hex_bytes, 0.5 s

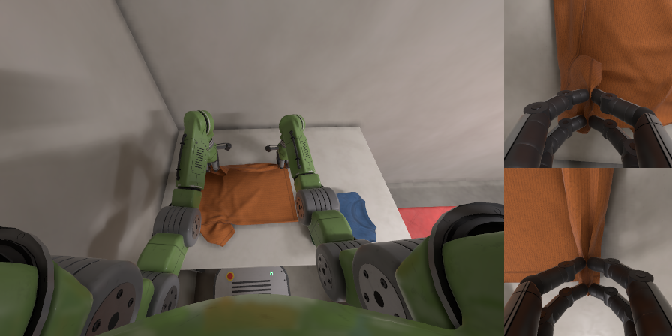R 147 739 484, 0 100 0, -9 0 100, 0, tips 18 -9 145, 18 7 144, -18 8 144, -18 -8 144. L -167 669 425, 0 100 0, 10 0 -99, 0, tips 19 8 145, 18 -6 144, -18 -8 145, -18 8 145. Base. Head -3 58. Camera 779, 0 85 53, 100 0 0

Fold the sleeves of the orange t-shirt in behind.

8037DA84F8008017E5FFF8008008008008008008008008008008008008009AD9727F97FE7E5FFA800800800800800800800800800800800800800800800800800
